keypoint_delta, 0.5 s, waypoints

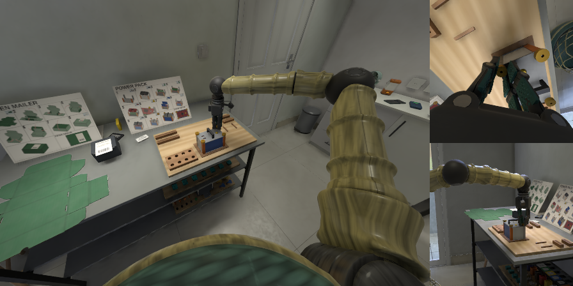R 14 493 699, -1 100 1, -21 0 -98, 19. Camera 618, 0 67 74, 100 0 0

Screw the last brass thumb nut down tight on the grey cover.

R500500500502501516496501484
